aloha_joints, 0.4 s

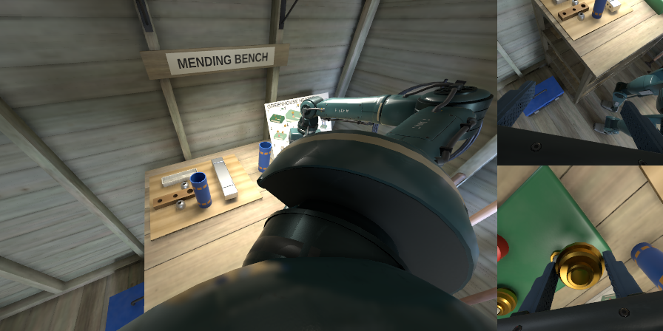R joints 76 118 -94 97 -85 73 -139, 190 -635 155, 1 0 -100, 88 47 0, 57. L joints 40 78 -19 119 -60 79 -40, 377 246 345, 16 -67 -73, -98 -20 -2, 110. Torso joints 483. Base. Head -57 41. Camera 75 -71 579, 41 -63 -66, -84 -54 0
[0.701, 1.359, -0.332, 2.086, -1.052, 1.381, -0.691, 1.00, 1.328, 2.052, -1.634, 1.699, -1.490, 1.276, -2.428, 0.52, 0.483, 0.000, 0.000, 0.000, -0.997, 0.720]

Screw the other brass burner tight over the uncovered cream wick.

[0.700, 1.361, -0.332, 2.085, -1.051, 1.380, -0.692, 1.00, 1.326, 2.062, -1.631, 1.617, -1.465, 1.288, -2.690, 0.42, 0.483, 0.000, 0.000, 0.000, -0.997, 0.720]
